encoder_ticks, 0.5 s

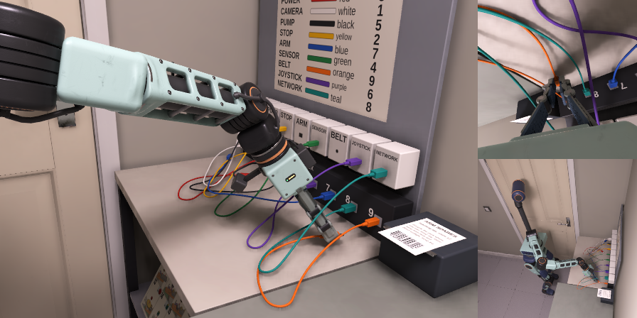R joints 62 89 73 91 -121 52 61, 694 -215 38, 55 -16 -82, 29 96 0, 11. Torso joints 394. Base. Camera 249 -744 405, 42 84 -33, 90 -44 1
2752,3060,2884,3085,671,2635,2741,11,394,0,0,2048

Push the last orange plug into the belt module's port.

2860,2963,2963,3265,753,2688,2719,0,396,0,0,2048
